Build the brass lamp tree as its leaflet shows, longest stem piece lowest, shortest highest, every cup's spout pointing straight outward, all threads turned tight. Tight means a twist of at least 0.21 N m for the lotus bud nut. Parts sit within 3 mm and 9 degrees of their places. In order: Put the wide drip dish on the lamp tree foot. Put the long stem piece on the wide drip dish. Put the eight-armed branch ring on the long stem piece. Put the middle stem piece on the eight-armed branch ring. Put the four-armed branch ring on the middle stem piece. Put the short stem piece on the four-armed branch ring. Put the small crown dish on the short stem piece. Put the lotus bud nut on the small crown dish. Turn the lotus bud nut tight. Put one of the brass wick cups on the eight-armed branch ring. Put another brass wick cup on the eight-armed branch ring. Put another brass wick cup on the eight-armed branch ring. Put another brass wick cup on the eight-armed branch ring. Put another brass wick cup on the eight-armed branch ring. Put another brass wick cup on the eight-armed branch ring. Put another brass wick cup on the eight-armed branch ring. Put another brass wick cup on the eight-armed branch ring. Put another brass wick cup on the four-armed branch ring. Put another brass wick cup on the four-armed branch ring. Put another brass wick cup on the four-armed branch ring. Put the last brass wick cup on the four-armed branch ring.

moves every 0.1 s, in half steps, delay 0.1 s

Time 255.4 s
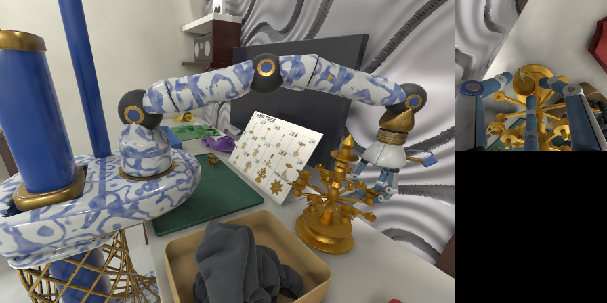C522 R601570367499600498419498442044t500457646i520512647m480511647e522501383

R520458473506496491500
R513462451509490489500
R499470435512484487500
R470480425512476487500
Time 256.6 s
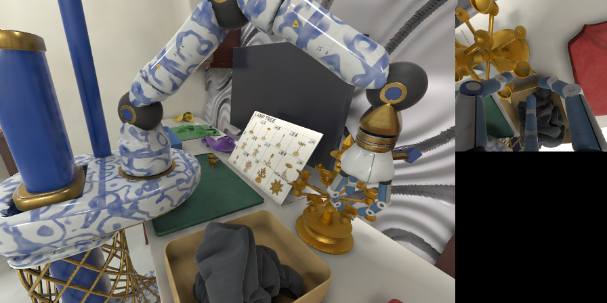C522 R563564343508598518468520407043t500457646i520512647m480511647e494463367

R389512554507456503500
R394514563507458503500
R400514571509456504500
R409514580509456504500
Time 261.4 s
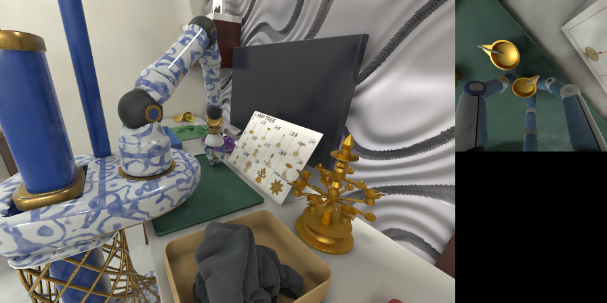C522 R486606478500600500568500426032t500463647i515509647m485509648e477473440

Rt500508500i493495499m508496498
Rt500511499i491494497m510494496
Rt500513497i489492495m513493494
Rt500514496i487491493m514491492
R501502498t500515494i486490491m515490491
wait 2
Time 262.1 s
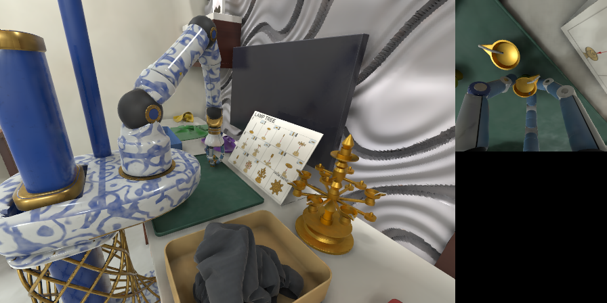C522 R486606478500600500568500426029t500464647i514508648m487508648e477473440

hold
R501480498
R507458494
R526440478500498500500
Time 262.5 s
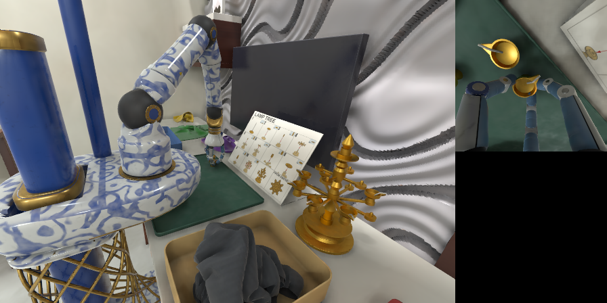C522 R486603477500600500568500426029t500464647i514508648m487508648e476469437

R546434461500496500500e516458433
R567436443498494499500e522462425
R583444430496492498500
R589452424496492498500
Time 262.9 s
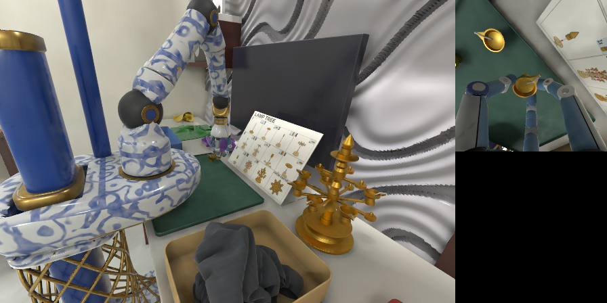C522 R498590467501600500570499429029t500464647i514508648m487508648e480461421

R592454423496492498500
R593456421497492497500
R591458420497492497500
R590460422497492497500
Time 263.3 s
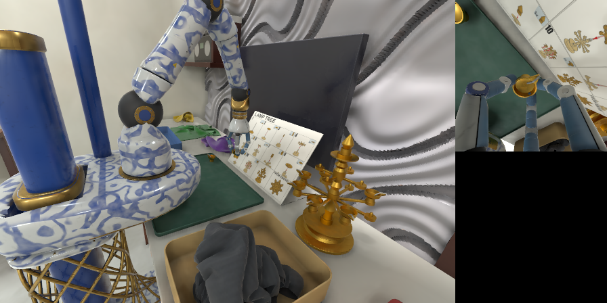C522 R518580450503600498575497434029t500464647i514508648m487508648e483457407

R593460421497492497500
R593460421495492496500
R591458420495492496500e518502456
R590460422497492497500
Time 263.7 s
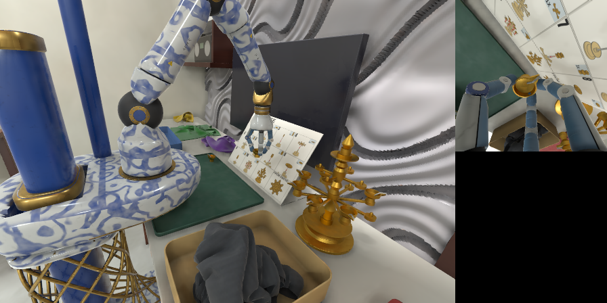C522 R539571433505600496579494439029t500464647i514508648m487508648e486456397

R593460421497492497500
R594462424497492497500
R596462425497492497500
R599466426497492497500
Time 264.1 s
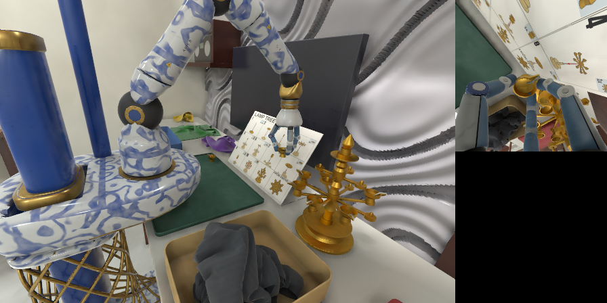C522 R560562416507600495582491444029t500464647i514508648m487508648e492459389

R603474432497494497500
R608486436498496499500
R611500440500500500500
R600518439503506503500
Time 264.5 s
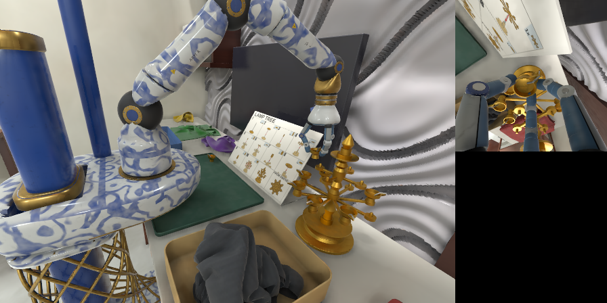C522 R583557401507600495585491447029t500464647i514508648m487508648e506472385

R585534440506512507500
R561540447506516507500
R539536458505516504500
R522528472504512502500
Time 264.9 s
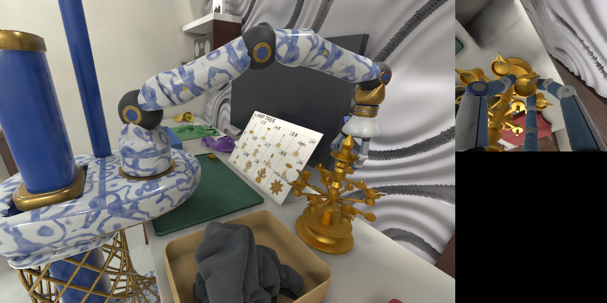C522 R599564389501600499580498440029t500464647i514508648m487508648e519493381

R515520480504508502500
R508510490
R503502497500502500500
R500498500
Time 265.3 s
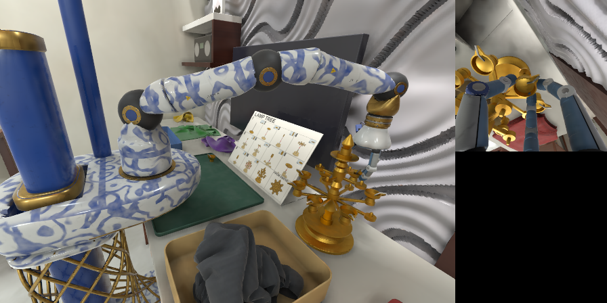C522 R602567386499600501576501436029t500464647i514508648m487508648e521499381

hold
hold
hold
hold
R497502501
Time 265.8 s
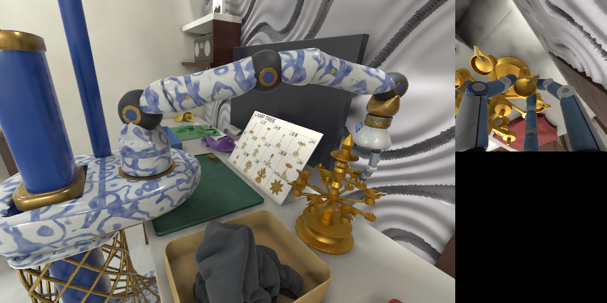C522 R602567386500600501576501435029t500464647i514508648m487508648e521499381

R495504502498498499500
R493506501497498497500
R495512502
R496514500499500497500
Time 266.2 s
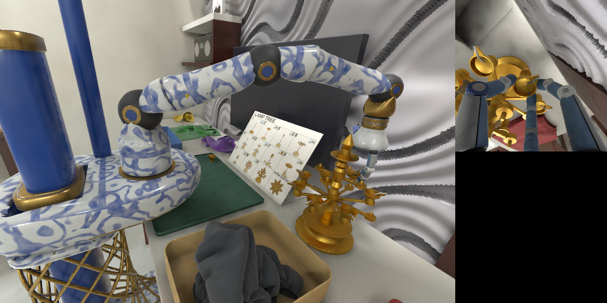C522 R601569386501600499577499436029t500464647i514508648m487508648e520496380

R497516501
R497514501
R500512500
R500508500
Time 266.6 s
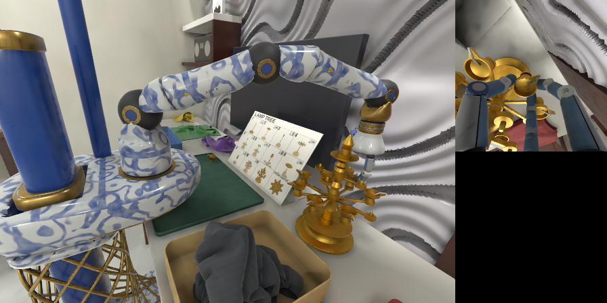C522 R601573386502600499577498436029t500464647i514508648m487509648e520495380

R500504500
R500502500
hold
hold
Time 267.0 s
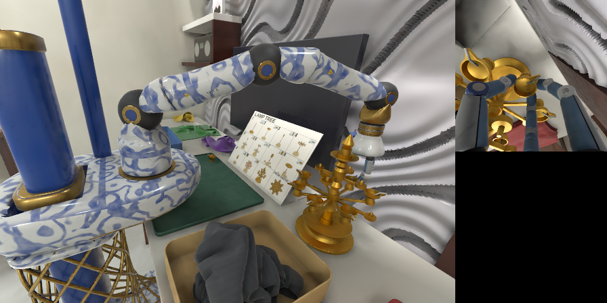C522 R601573386502600499577498436029t500464647i514508648m487509648e520496380

hold
Rt500490500i507504500m493504500
Rt500483499i510506500m490506500
Rt500479498i510506499m490506499
Rt500492500i506504500m494503500
Rt500505501i499500500m500499500
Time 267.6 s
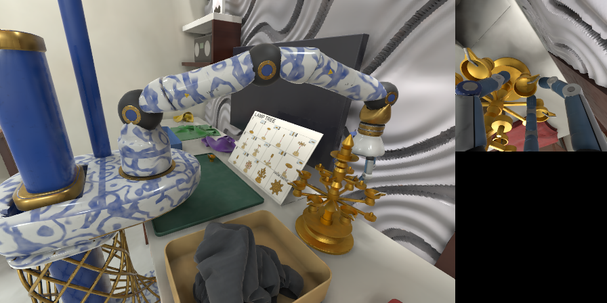C522 R601573386502600499577498436054t500446645i522513647m478513647e520496380

Rt500510501i497498500m503498500
Rt500508500
Rt500504500
hold
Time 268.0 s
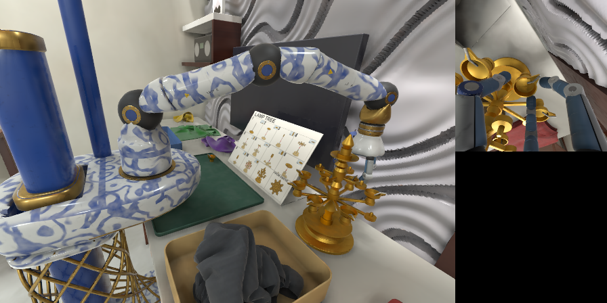C522 R601573386502600499577498436045t500456646i520512647m480512647e520496380

hold
R500482500
R500464500
R496452498498494499500
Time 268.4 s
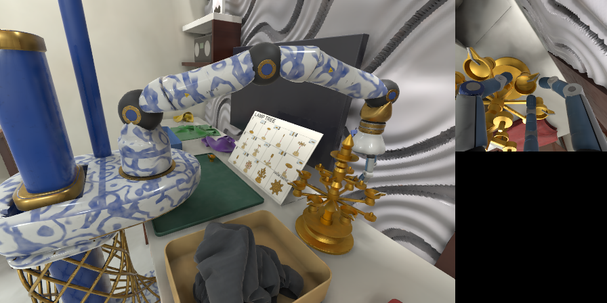C522 R601568386502600499577498437044t500457647i520512647m480512647e519494380

R492444499496486498500e485468494
R483434506496474494500
R470430516497464492500
R451446534496458494500
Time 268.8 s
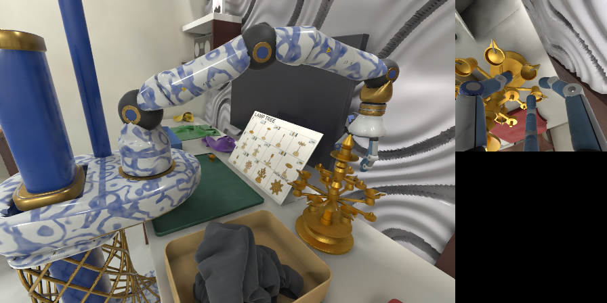C522 R596554388508600497589492455044t500457647i520512647m480512647e513482379

R437470550497458497500
R422492565500460500500
R409508575501460503500
R407522581501462503500
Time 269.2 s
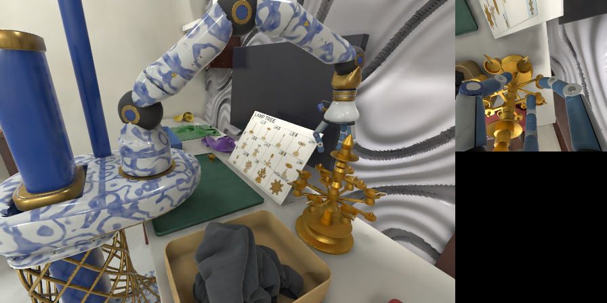C522 R580553401510600498598490482044t500457647i520512647m480512647e500466381

R408528581501464503500
R412532583500466504500e469476513
R414536584500468504500
R416538584500468504500
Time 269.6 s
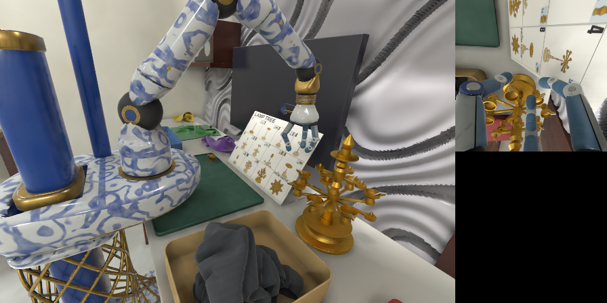C522 R560561419509600500599491508044t500457647i520512647m480512647e492459385

R417538587500468504500
R418538585500468504500
R416538584500468504500
R416538584501468503500
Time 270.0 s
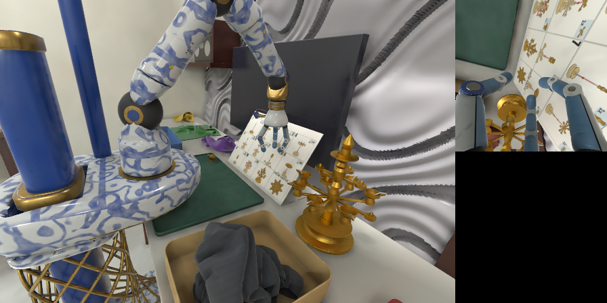C522 R541569437506600501594494532044t500457647i520512647m480512647e490458393

R418540585501468503500e507510535
R418540585500468504500
R418540583500468504500
R418540585501468503500
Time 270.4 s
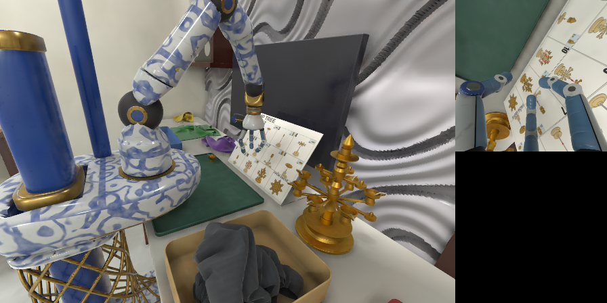C522 R521579458504600502582496557044t500457647i520512647m480512647e491461403

R415540586499468502500
R418540585498468504500
R418540583498468504500
R418540583499468502500e500538569
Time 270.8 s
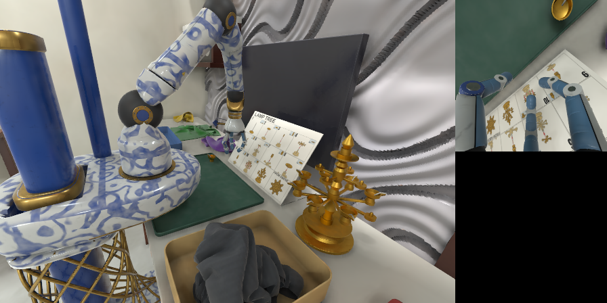C522 R504587475501600501568498574044t500457647i520512647m480512647e491467418

R417540583499468502500e497542570
R423538579499470502500e491542570
R431536569500474500500e487542564
R449528551500480500500e488532545
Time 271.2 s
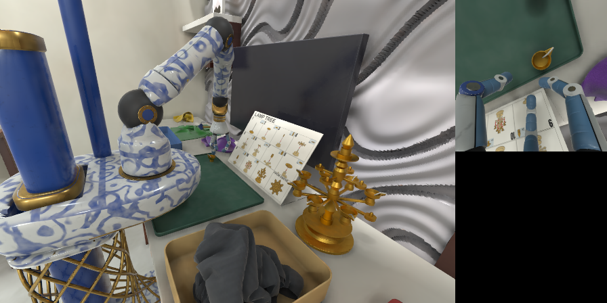C522 R487596492500600500549500587044t500457647i520512647m480512647e490477434

R469516533502488501500
R485508515502494501500
hold
hold
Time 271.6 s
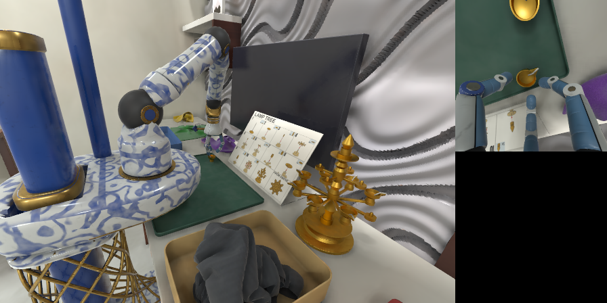C522 R483599496500600500544500590044t500457647i520512647m480512647e489480438

R501498498
hold
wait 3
R500506500
R500512500
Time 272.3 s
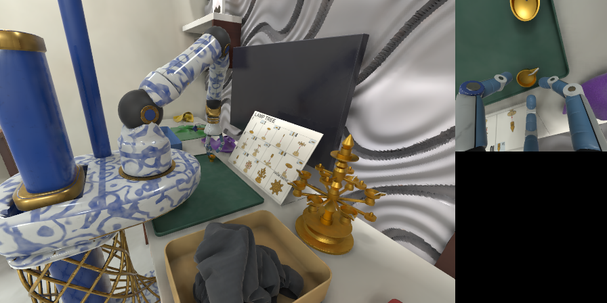C522 R483599496500600500544500590044t500457647i520512647m480512647e489480438

R501520503
R499526502
R500524500
R500520500
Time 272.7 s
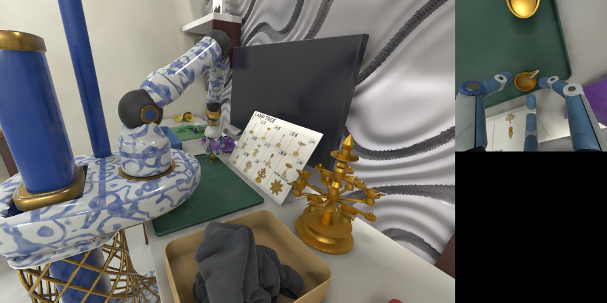C522 R483603497500600500544500590044t500457647i520512647m480512647e489483440

R500514500
R500508500
hold
hold
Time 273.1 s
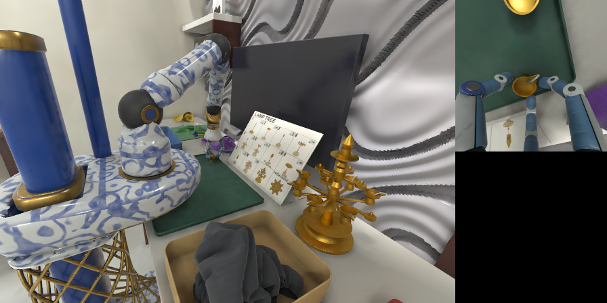C522 R483606497500600500544500590044t500457647i520512647m480512647e489484441

R500500500
hold
Rt500510500i492495500m508495500
hold
Rt500507500
Rt500505500i494497499m505497499
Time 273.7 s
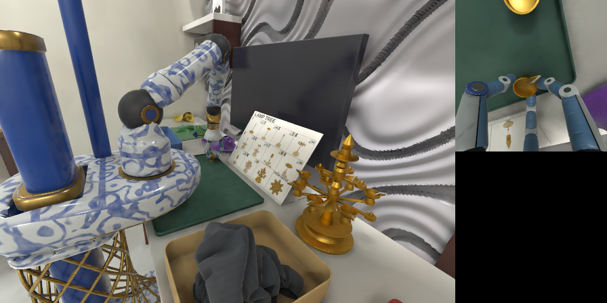C522 R483606497500600500544500590032t500463647i515509648m485509648e489484441

Rt500507499i491495497m507495497
Rt500509498i488493495m510493495
Rt500511497i486492493m512492493
Rt500512497i485490491m515491492
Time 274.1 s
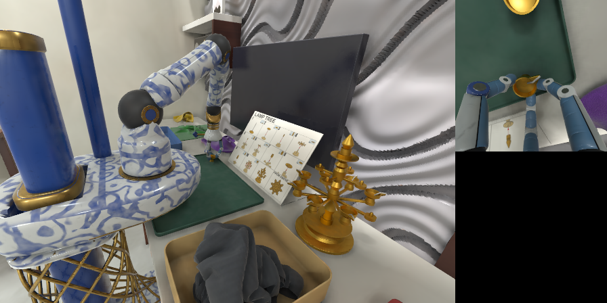C522 R483606497500600500544500590030t500464647i514509648m485508648e489484441

Rt500514496m517490490
hold
hold
R501482498
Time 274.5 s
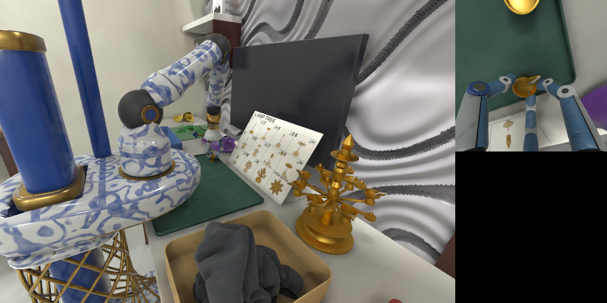C522 R483606497500600500544500590029t500464647i513508648m486508648e489484441

R503460493500504500500
R512444475500514500500
R525440454497528501500
R538442429497542503500
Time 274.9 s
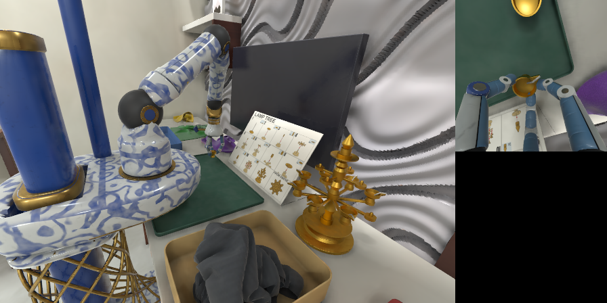C522 R486595491500600500554500584029t500464647i513508648m486508647e488475434

R545448410497554503500
R552454400497560501500e498444421
R553460396497560501500
R556464395497560503500
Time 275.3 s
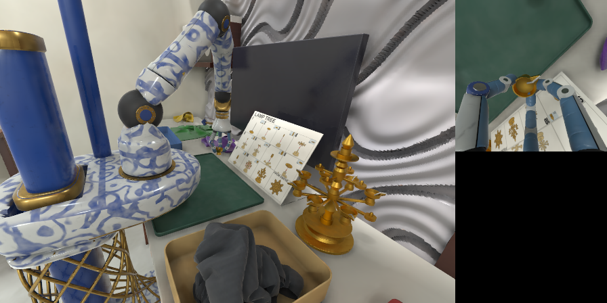C522 R497585470499600499584501554029t500464647i513508648m486508647e487463417

R555464397498562504500
R554464395498562504500
R554466395497560503500
R554466395497560503500
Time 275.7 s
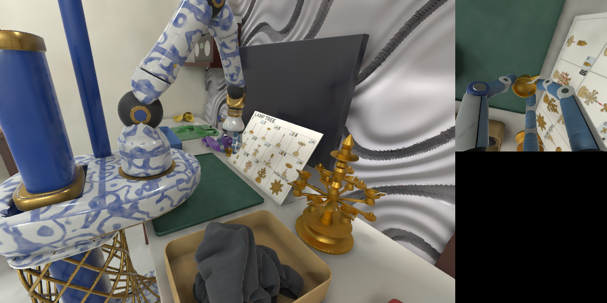C522 R509578447496600500599504510029t500464647i513508648m486508647e482455401

R554466395498560504500
R552468394498560504500
R554468395498560504500
R554468395500558504500
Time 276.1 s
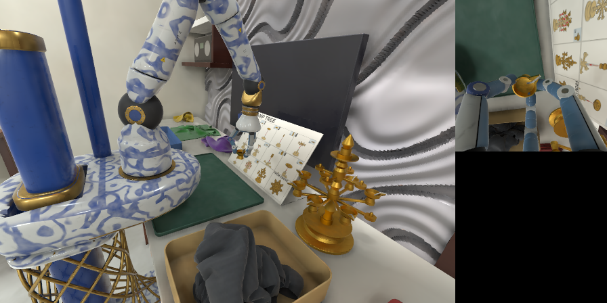C522 R520570424494600502593507465029t500464647i513508648m486508647e477450391

R552468394500558504500
R552468394499558502500
R552468394499558502500e499500465
R552468394501556503500
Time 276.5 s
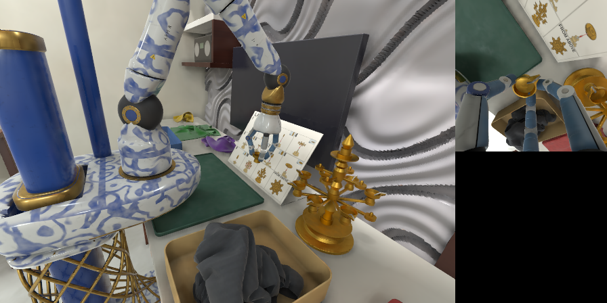C522 R532563401493600507568510428029t500464647i513508648m486508647e475449383

R552470394501556503500
R551470396502556501500
R552472394502556501500
R554474395502556501500
